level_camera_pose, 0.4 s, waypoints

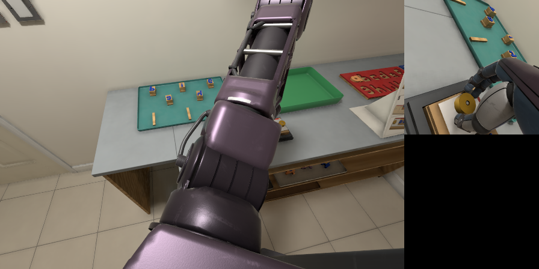R 119 540 425, -2 100 1, -71 -2 70, 31, tips 12 17 104, 20 61 105, 5 61 105, -8 33 56, -18 33 50. Base. Head -74 53. Camera 594, 0 80 60, 100 0 0
R530635356498600501429498570031t500500500i500500500m500500500r500500500l500500500 B500500500 E500500

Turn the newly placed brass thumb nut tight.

R530636356498600501429498570015t501510499i499493499m500493500 B499500500
